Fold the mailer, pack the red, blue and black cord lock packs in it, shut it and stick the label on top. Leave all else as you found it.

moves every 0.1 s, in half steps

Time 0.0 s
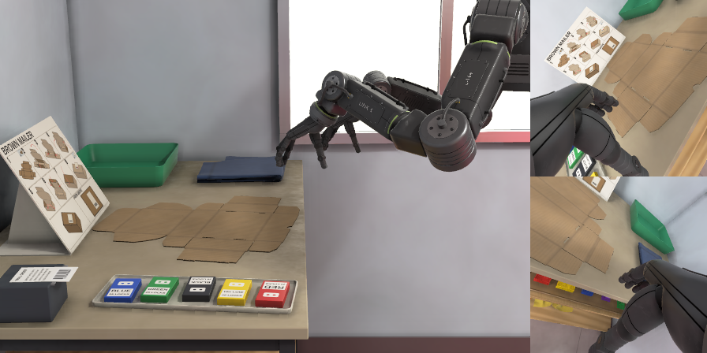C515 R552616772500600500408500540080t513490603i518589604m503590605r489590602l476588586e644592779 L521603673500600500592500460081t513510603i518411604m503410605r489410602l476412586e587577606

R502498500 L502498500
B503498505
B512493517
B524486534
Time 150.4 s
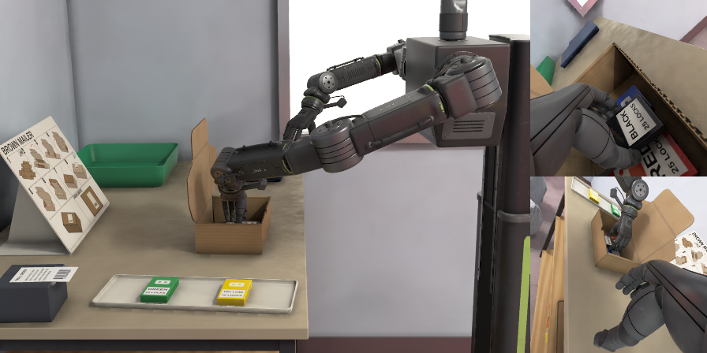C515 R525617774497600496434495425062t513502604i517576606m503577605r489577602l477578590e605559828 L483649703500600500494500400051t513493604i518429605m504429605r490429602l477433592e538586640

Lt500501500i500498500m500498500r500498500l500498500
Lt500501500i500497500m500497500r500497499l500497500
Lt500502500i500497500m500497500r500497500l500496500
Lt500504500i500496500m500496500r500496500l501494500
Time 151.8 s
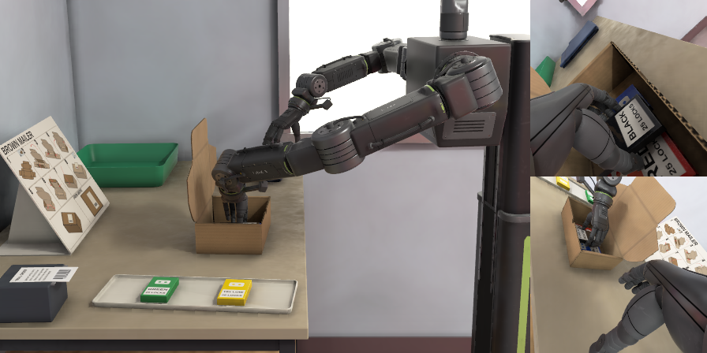C515 R510616770493600495421492440080t512490603i517589604m503589605r489589602l476588586e591558827 L483650703500600501494501400062t513499604i518424605m504424605r489423602l476422591e538586640

R380488462496546510500t500499500 L504514496
R378490464496544510500
R374490466496540508500e388492461
R372490474498532508500e393490453 Lt500498501
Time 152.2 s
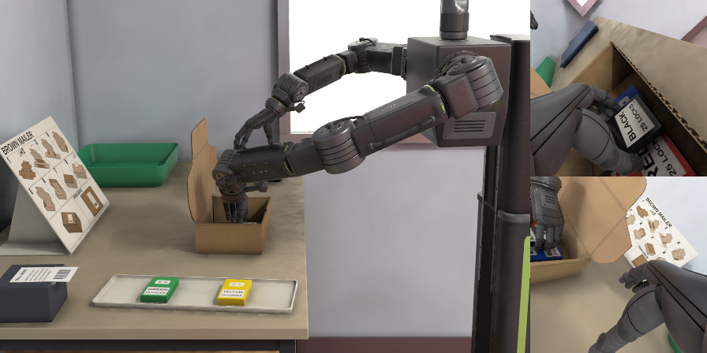C515 R490615764488599495408487462080t512489603i517589604m503590605r489590602l476588586e572557822 L483650703500600501494501400063t513499604i518424605m503424605r489423602l476422591e538586640

R376494478500522506500e399490447
R408496465
R445496445500506502500
R477496430 Lm500498501
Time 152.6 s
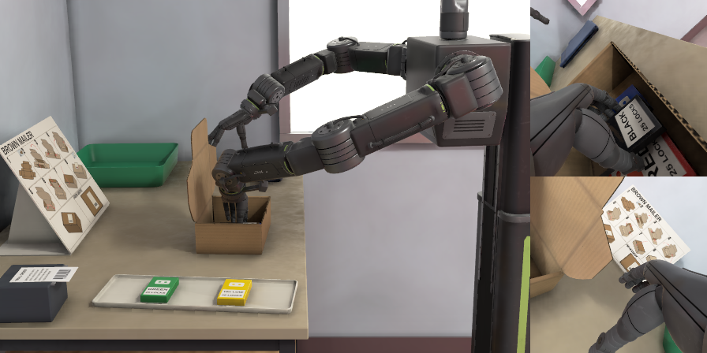C515 R473614758486599495405485471080t512489603i517589604m503590605r489590602l476588586e557556814 L483650703500600501494501400063t513499605i518424605m504424605r489423602l476422591e538586640

R497496426 Lt499498500
R527502444500500504500
R554504467500500506500 Lt499498500
R572508481498500508500
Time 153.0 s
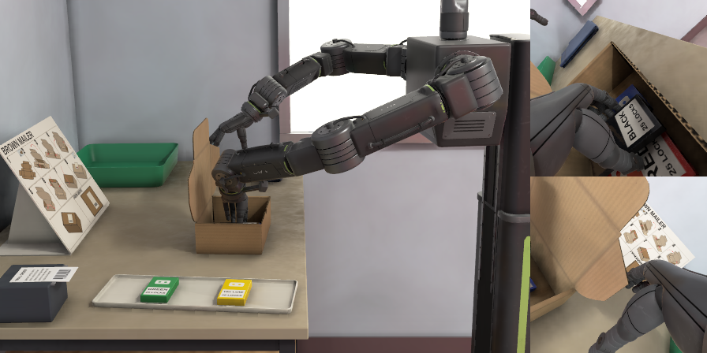C515 R476614749484599495405484472080t512489603i517589604m503590605r489590602l476588586e554557812 L483650703500600501494501400062t513498605i518424605m504423605r489423602l476422591e538586640

R576512479498500508500i501500500 Lt499498500m499498502
R566516463496500510500
R551516447496500512500e498518498 Lt500497500
R527516432496500514500e472520478
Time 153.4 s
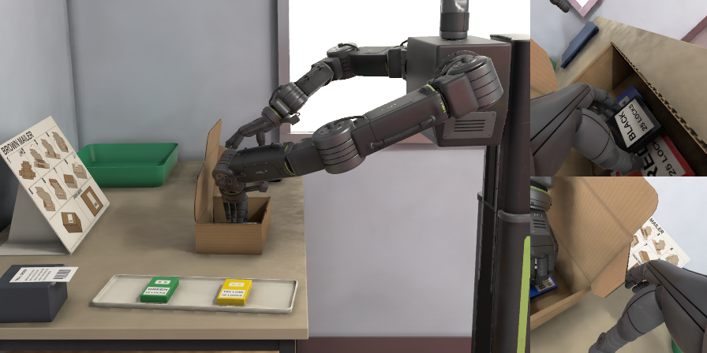C515 R487616744478597494407477473080t512490603i517590604m503590605r489590602l476588586e558561814 L483650703500600501494501400062t512499604i518424605m503424605r489423602l476422591e539586640

R503514424496500512500
R479514422498502510500
R463516424498506508500
R455520427498508508500i503500500 Lm500497501
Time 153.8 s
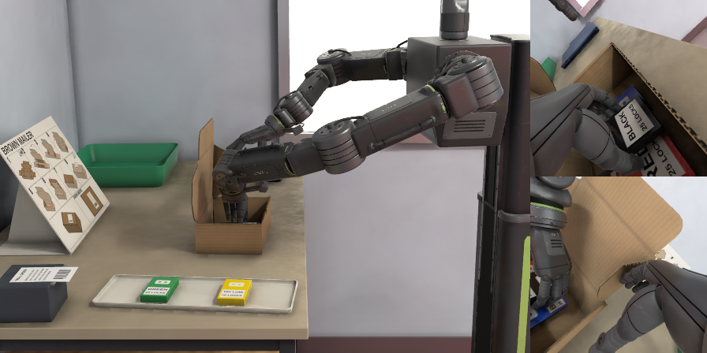C515 R485619731472596492408471475080t512490603i516588604m503590605r489590602l476588586e550564807 L483650703500600502494502400063t512499604i518424605m503424605r489423602l476422591e539586640

R449520431498510508500 Lt500496500
R443522439500510508500i503501500
R443522449500510506500i502502499e453518435
R458514465500508504500i502502499
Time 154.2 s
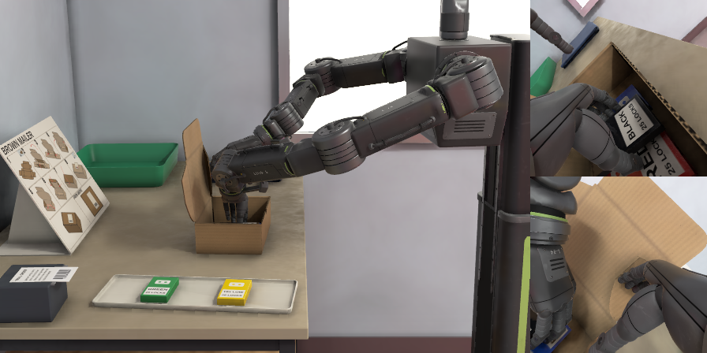C515 R476623721467594494408467481080t512490603i519589604m503589605r489590602l476588586e540569796 L483650703500600502494502400062t512498604i518424605m503423605r489423602l476422591e539586640

R478508484i500501499 Lt500497501
Ri499502499 Lm501498501
R502498500r501502499
R526484502i499503499
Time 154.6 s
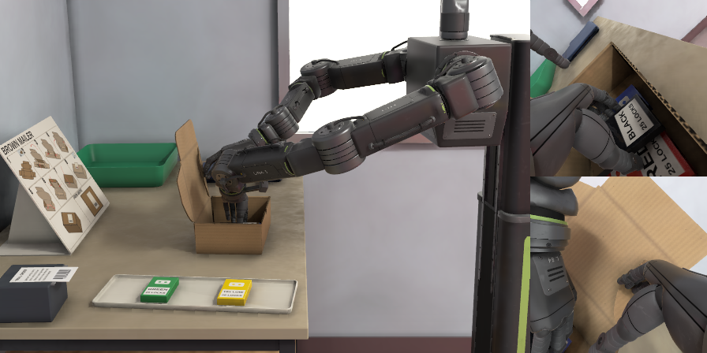C515 R474623719467594494408466483080t512490603i518586605m503589605r489588603l476588586e538570793 L483650703500600501494501400062t512498604i518424605m503423605r489423602l476422591e538586640

R554466503r501503499
R576456509502494494500r500502499
R586456517504486488500r499500500
R590462523504478480500e537454552 Lm500499501
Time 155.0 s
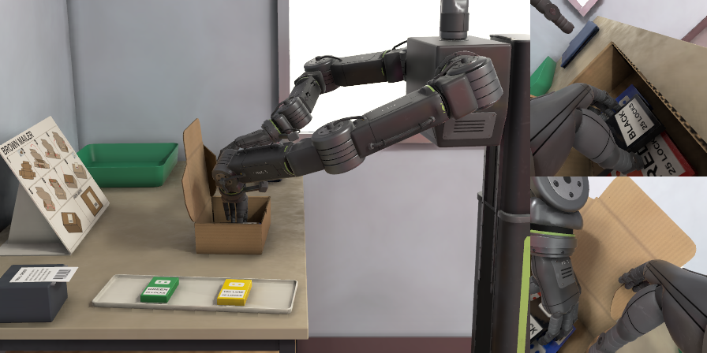C515 R484617720469595494407468480080t512490603i518589604m503589605r490591602l476588586e542567799 L483650703500600501495501400062t513498605i518424605m504423605r489423602l476422591e538586640

R586466525506476476500m501502500e541456555
R562476519504482482500m500501500e530466534
R534488510
Rm500499500 Lm500499500
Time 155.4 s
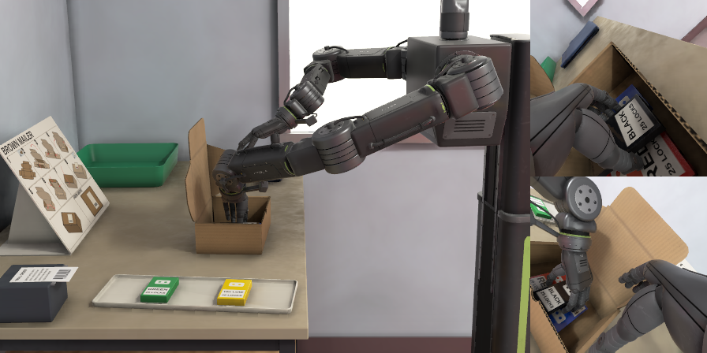C515 R496613724479597493408478469080t512490603i518589604m503590605r489590602l476588586e548561805 L483650703500600501495501400062t512498605i518424605m503423605r489423602l476422591e538586640

hold
R500500498500500498500
hold
Lm500499501
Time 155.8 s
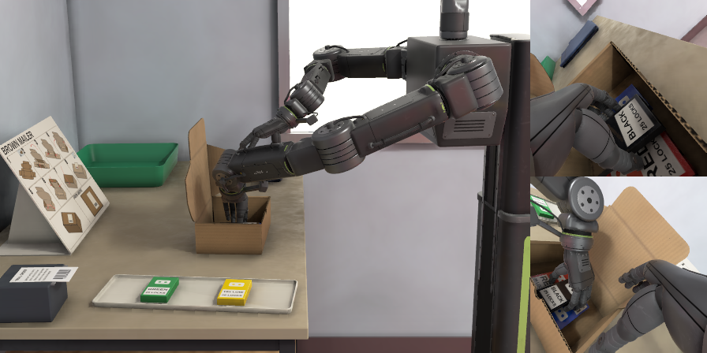C515 R496613724480598493407479469080t512490603i518589604m503590605r489590602l476588586e548561806 L483650703500600501494501400062t512498605i518424605m503423605r489423602l476422591e538586640

hold
hold
R500500500
R498500500
hold
Lm500500501
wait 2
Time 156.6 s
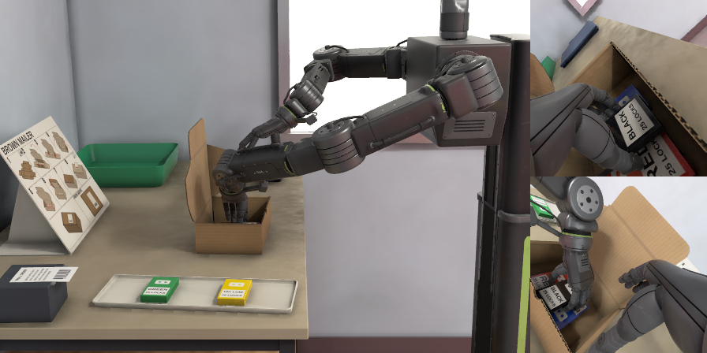C515 R496613724480598493407479469080t512490603i518589604m503590605r489590602l476588586e548561806 L483650703500600501494501400062t512498605i518424605m503423605r489423602l476422591e538586640

L512474496500490500500t500503500i500494500m500493501r500494500l500495498
L520432494498478500500t500510499i500491500m500486500r500491500l500492496e495462426
L528390492502472500500t501513499i500491500m500484500r500489500e493438404
L534376484504472500500i500493499m500493500r500492500l500494497e497428406
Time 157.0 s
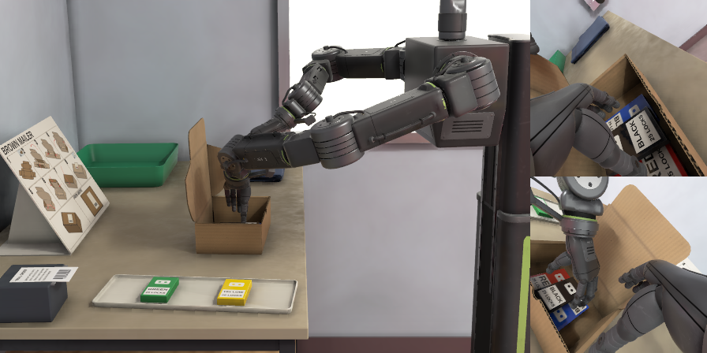C515 R495613724480598493407479469080t512490603i518589604m503590605r489590602l476588586e548561806 L486639702499600500506500400081t513508604i518414605m503408606r489413602l477416588e538581631

R506498498 L535390460508468500500m500499500e511436400
R504500498502498500500t500502501i500497501m500497500r500498500l501498501 L531410434508460500500t500501500m500502500
R498506490502486498500t500504501i500495501m500495500r500495500l501497502 L517432412508456500500
R496512482504472496500m500495500r500495500 L503446402508454500500
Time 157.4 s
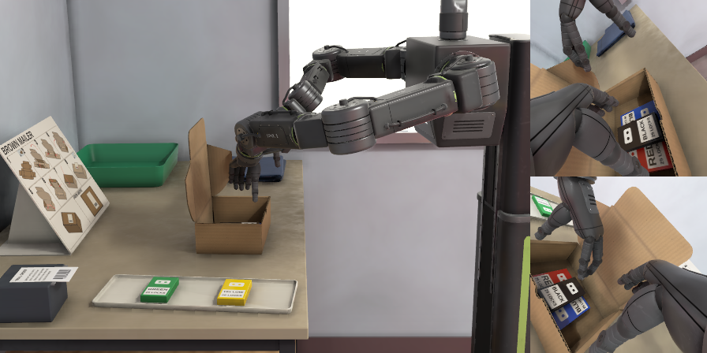C515 R496614723481598493409480465080t512492604i518584606m503586605r489587602l477586587e548561806 L490624691497600504529505404081t513511603i518411604m503410606r489410602l476412586e541571612

R494516478506462494500t500506501m500499500r500496500l500498501 L485462396508454500500
R494516478506458494500t500518503i500494501m500496501 L471472396506454502500
R494516476506456492500t500501500i500503499m500499500 L463480396504454502500
R494516476504456494500t500511502i500499500m500494500 L459482397504454502500e535482452
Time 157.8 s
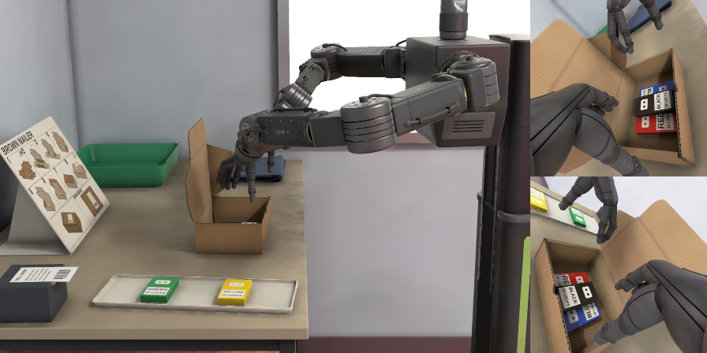C515 R495617719487599493420485442066t512502606i517577607m504583606r489584602l477583589e546559804 L485619674495600507554508416081t513510603i518411604m503410606r489410602l476412586e549567599

R494516476504456494500t500491498i500509498m500501500 L457482397504454502500e533484458
R496516478504456494500t500501500i500506499m500499500 L455482397504454504500e528482464
R496516478506456494500t501511500i500499500m500497500 L455482399504454504500
R494514478506458494500t500495499i500502499m500501500e470466464 L453482403504454504500e514492482
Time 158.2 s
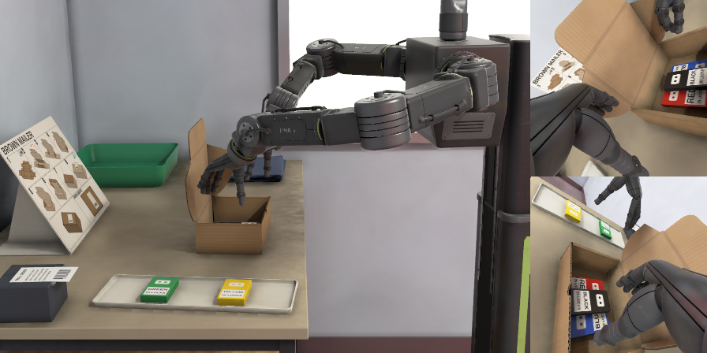C515 R494620715493600494437490423061t513506606i517580607m504580605r489584602l477583589e543556801 L476616656491599508574512434081t513510603i518411604m503410606r489410602l476412586e555564592

R492514478506458494500 L445482415504458504500e510496490
R490518474506458494500 L435486433502462504500e492496508
R482534462506458494500 L416492471502470504500e461500540
R477552448506460496500 L404496507500478502500
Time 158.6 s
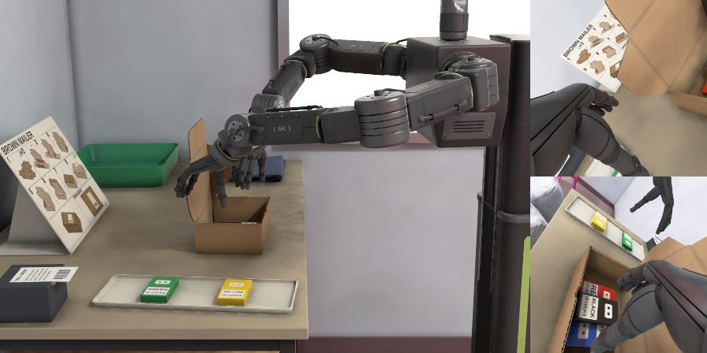C515 R491624710498600496458496409075t512495605i518584606m503583606r489584602l477583588e538553794 L464614646488599508586514452081t513510603i518411604m503410606r489410602l476412586e554563592

R475574444506466496500 L427498541
R479592452506472498500 L467498564
R486606468504482498500 L505498576
R496608484504490500500e491576454 L523496574
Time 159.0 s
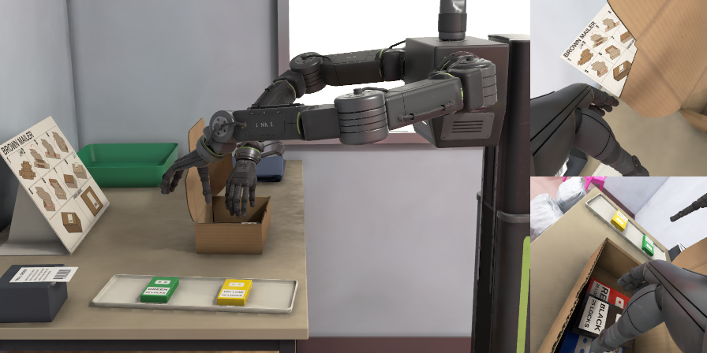C515 R487640702500600500472500404076t512495605i518584606m503583606r489584602l477583588e531564782 L458614656488599507588514455081t513510603i518411604m503410606r489410602l476412586e547564601

R502586494e498558470 L521498552
R504560500500498502500e500538480
R504538502
R502528502498500502500 L506500500
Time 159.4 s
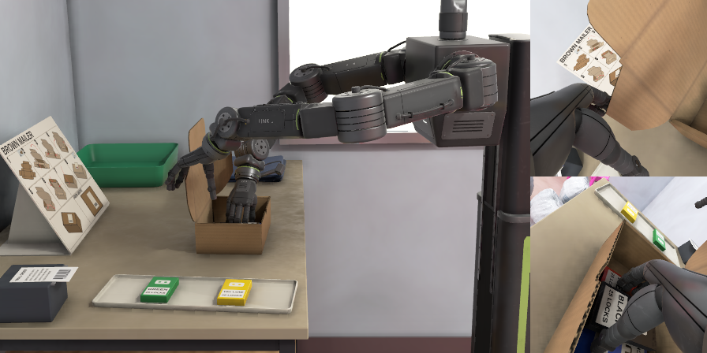C515 R487650702500600499474499403076t512495605i518584606m504583605r489584602l477583588e531572777 L459614661488599507588514455081t513510603i518411604m503410606r489410602l476412586e545563603

R502518500 L528500494500500502500
R504516502 L552500491502500504500
Rm500501501 L568504489504500506500
Rt501502500 L572508489504500506500
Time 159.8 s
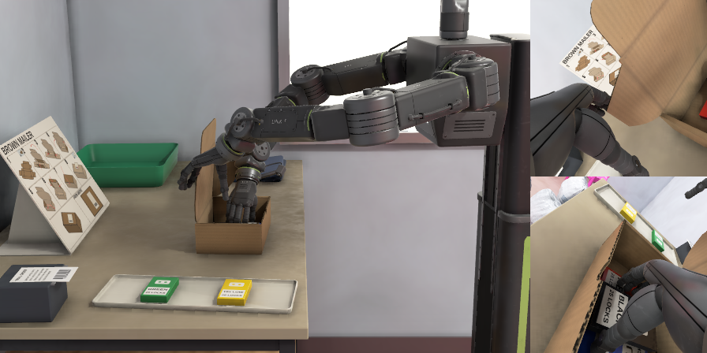C515 R487650701499600498474498404077t512494604i518584606m504583605r489584602l477583588e531573777 L468614659484598508588517455081t513510603i518411604m503410606r489410602l476412586e550564597

Rm499502501 L574510497504500506500
L572512509504500508500i499501500
Rt501503500 L560514531506500510500
Rm499503501 L543512551508502512500e508528498
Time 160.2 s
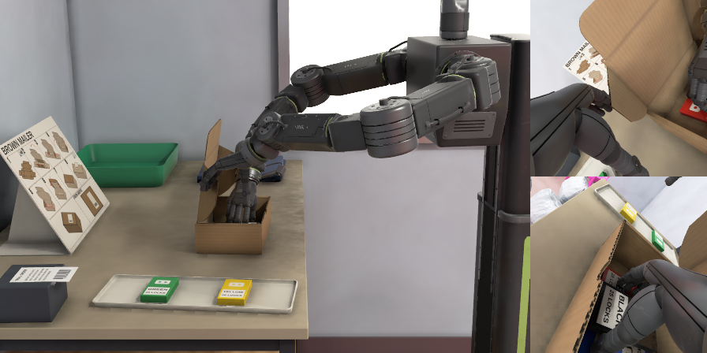C515 R487650701499600498474498404077t512493604i518584606m503583605r489584602l477583588e531573777 L479616661479597510587523456081t513510603i516410603m503410606r489410602l476412586e557567591

L523512568508500510500e488532520
Rt502504501 L505512576506498510500i502501501e474532536
Rt502505501m499503502 L487516578504496508500
L475518576502496506500
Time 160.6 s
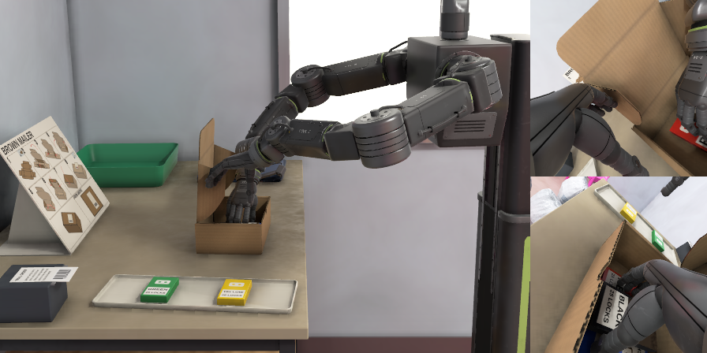C515 R487650701499600498474498404077t512493604i517584606m503583605r489584602l477583588e531573778 L479618673473595513586530459081t513510603i515412604m503410606r489410602l476412586e554573595

Rm500504502 L467520574502494506500i503500500
Rt502505502 L463520572502490506500i504499500
Rt502505502 L457524565502488506500
L455522557502490506500i503496499
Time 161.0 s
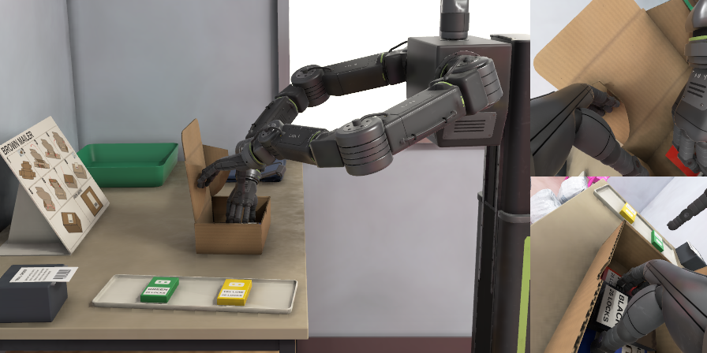C515 R487650702498600498474498404076t512495605i517584606m504583606r489584602l477583588e531573778 L473622685470594513587533464081t513510603i519412605m503411606r489410602l476412586e547579606

Rt502505501m499504501 L466518538502492504500i501497499
Li499499500m501499499
Li498500500
L502496498
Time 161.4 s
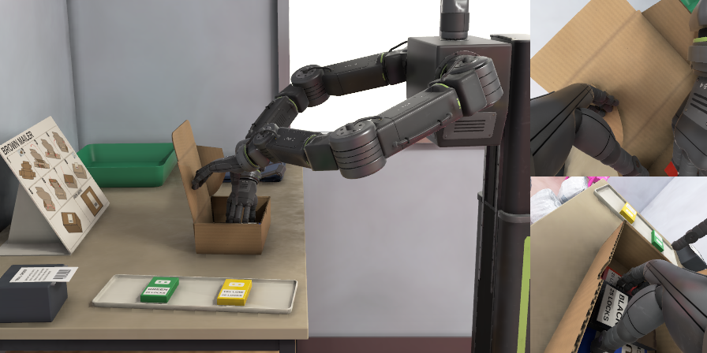C515 R487650702498600498474498404076t513495605i517584606m503584606r489584602l477583588e531573778 L470624689468594512588534467081t513510603i518411604m504411605r489412603l476412586e545582612

Rm499503500 L532478490r501497499e508486474
R502510500t501505500i500498500m499500500r500497500l500497501 L564456483500502500500t500503499i499497499m500497499r501494498l500497498e519476452
R498476502504498498500t500505500i500496500m500496500r500495500l500495502 L582434483500506502500t500509495i500492495m499489494r500489494l501496497
R496438502504496498500t500506500i500496500m500495500r500495500 L586422487502508504500t501513493i500487492m499484491r500488492l499488490
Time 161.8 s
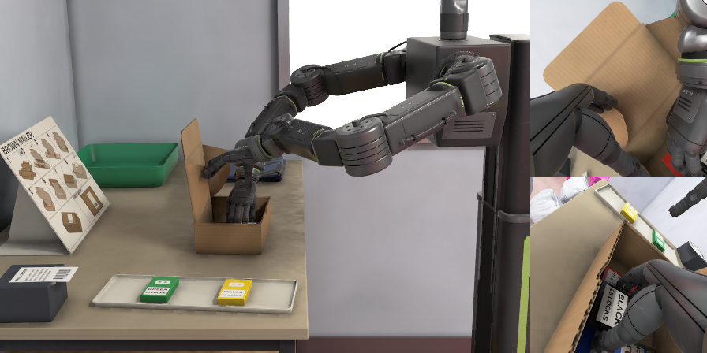C515 R487649702499600499475499403070t513499605i517581606m503583605r489580602l477577591e531572778 L479616687467594513587535465081t513516601i518407603m503405602r490404599l477410584e547579606

R500402502500500500500t500505500i500496500r500496500 L580414495502510504500t498515490i500483488m500477483r500485488l498486487
R512390510498506500500i500497500m500495500e504428534 L574410505504510508500t497512490i500485489m500482484l498489489
R524412536492506502500t500508500i500497500m500498500 L548414531506508514500i500489490m500492493r500492493
R527444568488500502500t499500500i500499500m500498500 L517418558510502522500i500496496m500500501l499497496e476490530
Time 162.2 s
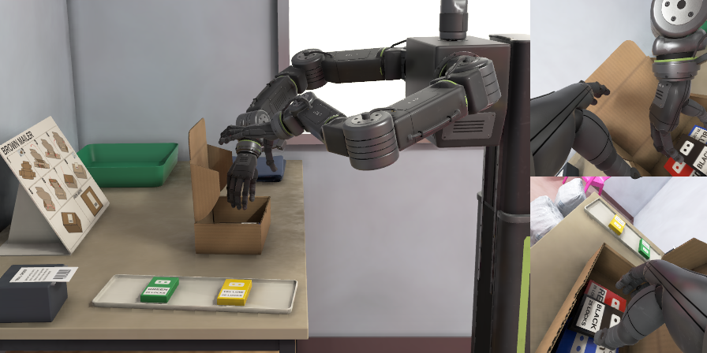C515 R488633705498600497473497404059t513505605i517577606m503578605r489578602l478575591e532562784 L490601689462591518583542462081t510530590i518390590m503386587r490390588l476399575e550574600

R527476596484494502500m500499500 L493424578512498526500t502502498i500499498m500503504r500498499e461498556
R525494612480490504500 L483428582512496528500e459502563
R524504618478486504500t500498500 L487448558510496520500l499497496e471502548
R522510620476486506500 L496472530
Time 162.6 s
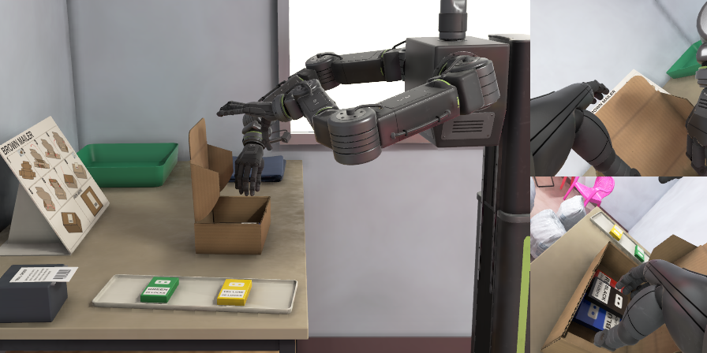C515 R492631723497599485479485403062t512502605i517577606m503577605r489578602l477575591e543565800 L487590701449583522577555467081t512531589i518390590m503389591r490389588l475398573e544574609

R512520618472484506500
R503532612470484506500 Ll499497496
R499536580476488504500
R499534542
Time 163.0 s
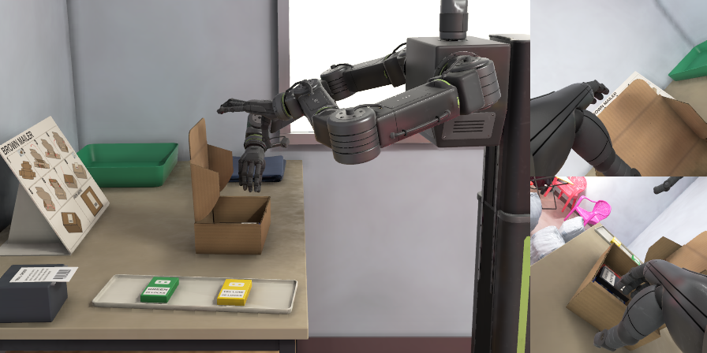C515 R492636739496595470487470406062t512502605i517577606m503577605r489578602l477576591e555575809 L487590702449583522576556467081t513531589i518390590m503389591r490389588l475396572e543574610

R502530514
R502526502
R502524500e490508490
R502524502
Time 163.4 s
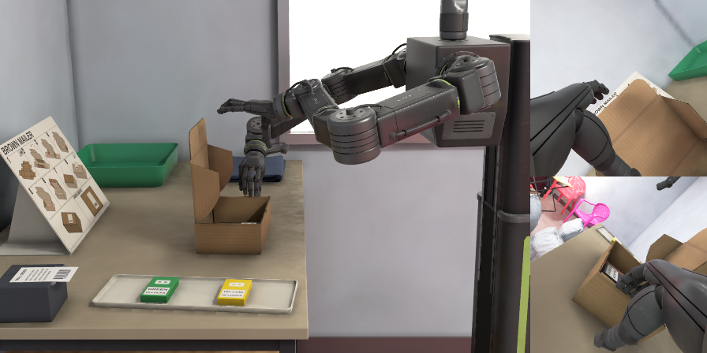C515 R492639741495595468488468406064t512502605i517578605m503579604r489578602l477576591e555577808 L487589701449583522576556467081t513531589i518390590m503389591r490389588l475396571e543574610

R502524502
Rm500496501
R502520498i500497500m500494502
Ri500495500m500493502
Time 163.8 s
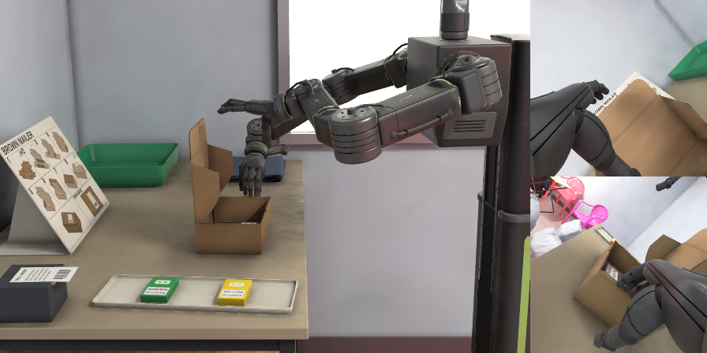C515 R492640741495594466488466407066t512502605i518580605m504581604r489578602l477576591e555578808 L487590701449583522576556467081t513531589i518390590m503389591r490389588l475396571e543574610

Rm500492502 L500500498
Ri500494501m500491503
Rm500490503
Ri500494501
Ri500494500m499489503 L498502498
hold
Ri500494500m499488502
Rm499488502
hold
Rm500487502
Ri500496501
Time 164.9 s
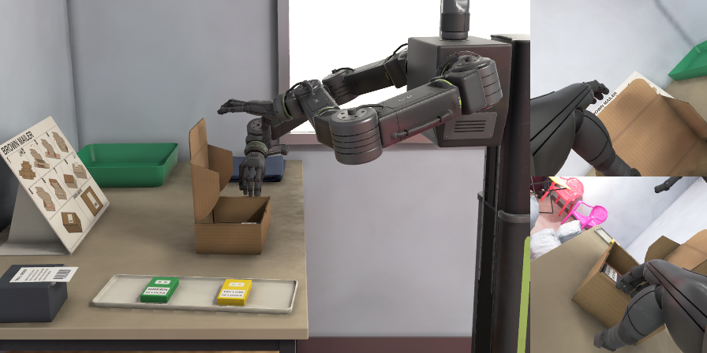C515 R492639741494594466488465407063t512502605i518576605m503579605r489578602l477576591e555578808 L487590701449583522576556468081t513531589i518390590m503389591r490389588l475396571e544575610

Rm500486502 L480504506500498500500
L446512515500494500500
L414518527500492500500
Rm499486501 L398522531500490500500
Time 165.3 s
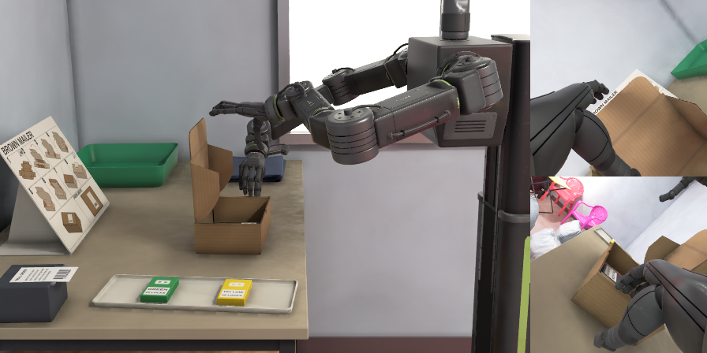C515 R492639741494594466488465407063t512502605i518575606m504579606r489578602l477577591e555578808 L480591703448583521577556469081t513531589i518390590m503389591r490389588l475396571e541575614

Ri500497500m499485501 L392522533500488502500e471500574
Ri500498500m499485500 L392522533500488502500
L416522525500490502500
Rm500484500 L456524513
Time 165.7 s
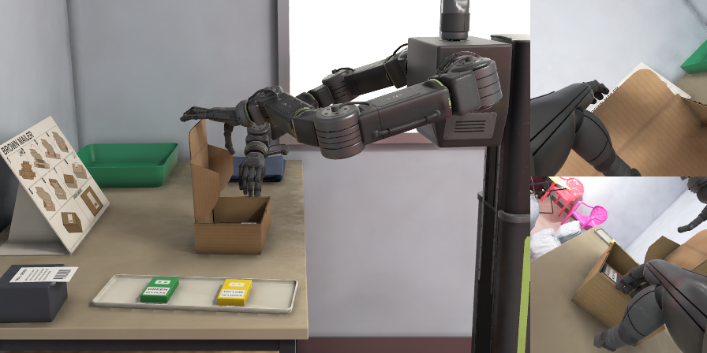C515 R492639741494594466488465407063t512502605i517575605m503579605r489578602l477577591e555578808 L462595709447583518579556474081t513531589i518390590m503389591r490389588l475396571e537575627

L496522504
Ri501499500 L520516498
L530512496502500504500
Rm500483500 L534508496
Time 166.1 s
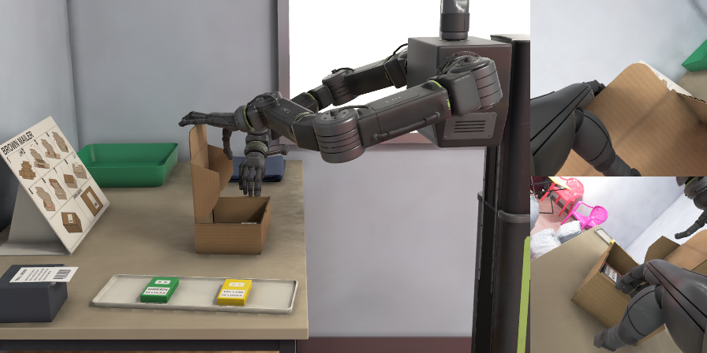C515 R492639741494594466488465407063t512502605i518575605m504579605r489578602l477577591e555578808 L463598709446582517579557475081t513531589i518390590m503389591r490389588l475396571e538578627

L532512496502500504500
L528514496502500506500
Rm499482499 L524522496502500508500e510520490
Ri500500501 L522530498502500510500l499499498
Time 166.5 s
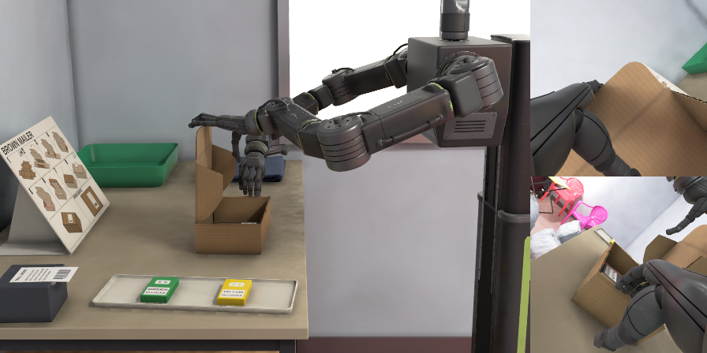C515 R492639740494594466488465407062t512502605i518575605m503578605r489578602l477577591e555578808 L468600709443580518576560476081t513531589i518389589m503389591r490389588l474394569e540581624

L518542498504500514500
Ri500501500m500482499 L514556500508500520500
L506570500512500524500i500503503
L494582502512500524500i500505505
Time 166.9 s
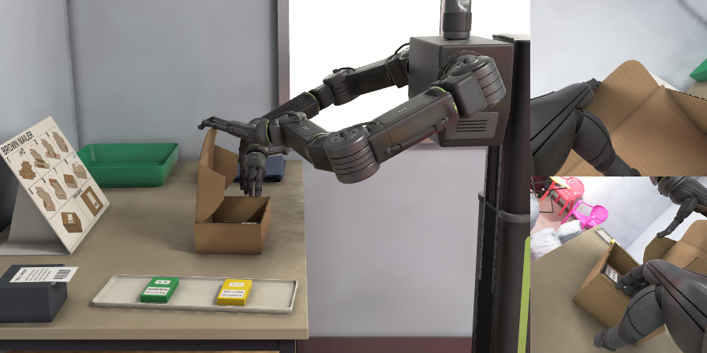C515 R493639740494594466488466407062t512502605i517576606m501577605r489578602l477577591e555578808 L472603709432570520567571478081t513531589i517385585m503389591r490389587l473391563e543589623

L480586504512500522500i500507507e532564518
Rm502482500 L472568506512500524500i500505505l501503504e524550526
Ri500501500 L476550504510502520500l500502503e518536524
L484532502i500502501
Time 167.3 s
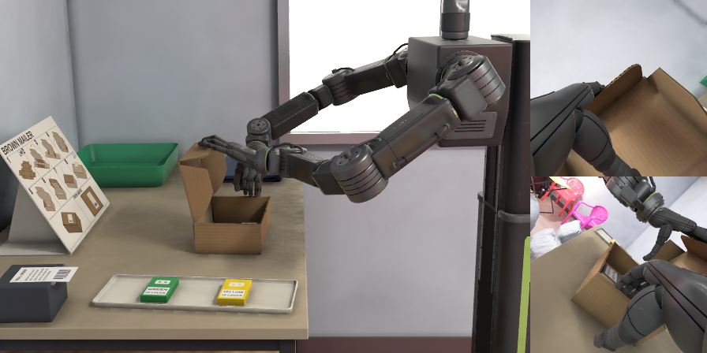C515 R492639740494594466488465407062t512502605i518576606m503578605r489578602l477577591e555578808 L469615709423559524556581482081t513531589i518391592m503389591r490389588l474395570e548598627

Rm501481500 L492510496500502496500t500498502i500504502m500501500r500505504l500502502
L498490490494504480500t500495504i500507504m500502501r500508507l500501501
L502472484488506466500i500506504
L504464480487508460500i499506504r500501501l499499499
